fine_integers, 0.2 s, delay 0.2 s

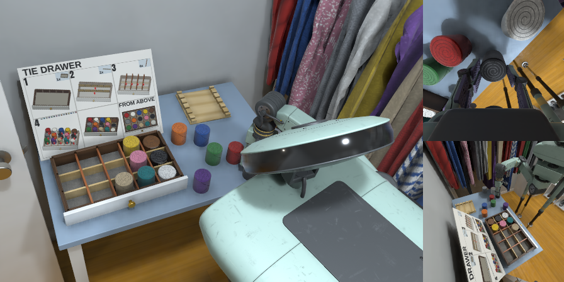R 454 -274 71, 0 0 -100, -91 -41 0, 52. Base. Camera -74 469 1056, 49 -50 -72, -61 -78 12
45436,-27421,7058,26396,-17028,-20,5220,0,0,0

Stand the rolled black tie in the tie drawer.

45814,-26823,13053,26395,-17029,5,4444,19,1,0
